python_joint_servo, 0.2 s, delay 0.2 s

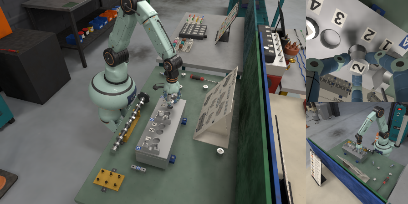R joints 21 13 118 4 41 -114, 368 -146 155, -1 0 -100, 0 100 0, 29, tips 0 -21 146, 20 12 146, -20 12 146. Torso joints 266. Base. Camera 584 -1019 945, -26 70 -66, 94 33 -2
arm.servo_j([0.366, 0.235, 2.067, 0.076, 0.711, -1.988])
arm.gripper.move(0.029)
arm.move_thumb(0.000, -0.021, 0.146)
arm.move_index(0.020, 0.012, 0.146)
arm.move_middle(-0.020, 0.012, 0.146)
torso.move(0.266)
base.move(0.000, 0.000, 0.000)

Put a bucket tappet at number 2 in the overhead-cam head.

arm.servo_j([0.369, 0.260, 2.076, 0.065, 0.685, -1.985])
arm.gripper.move(0.014)
arm.move_thumb(0.000, -0.008, 0.141)
arm.move_index(0.004, 0.004, 0.138)
arm.move_middle(-0.004, 0.002, 0.138)
